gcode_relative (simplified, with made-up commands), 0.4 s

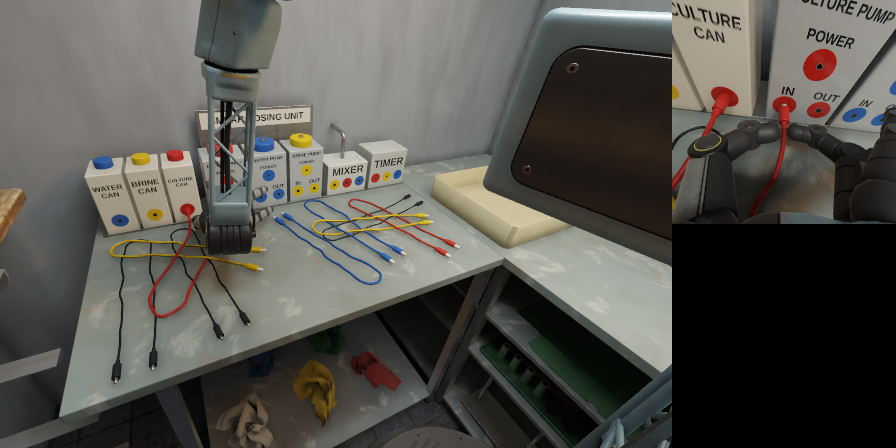R 861 103 844, 87 -32 -37, -29 -95 14, 7, tips 0 -17 158, 30 125 156, 0 14 160, -30 124 157. Camera 119 391 1332, 59 -58 -56, -67 -74 7

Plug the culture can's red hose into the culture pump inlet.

G91 G1 X0.1 Y-0.2 Z0.0 A0.0 B0.0 C0.0 S0.0
M100 (thumb) 0.0 -0.6 0.5
M100 (middle) 0.0 -2.2 -0.3
